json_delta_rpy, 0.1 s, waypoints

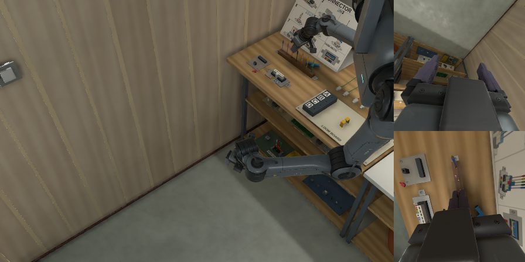R 215 -692 87, 28 -31 -91, -74 -67 1, 5. L 446 103 136, 10 -28 -95, 90 -39 21, 94. Base. Camera 424 1053 1496, 12 -63 -76, -99 -12 -6

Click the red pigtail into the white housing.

{"right": {"position": {"x": 0.0, "y": 0.0, "z": 9.0}, "rotation": {"roll": -0.2, "pitch": -0.2, "yaw": 0.0}, "grip": 0.00}, "left": {"position": {"x": -0.1, "y": 0.4, "z": 0.3}}, "base": {"forward": -0.1, "left": 0.1, "turn_left": 0.0}}
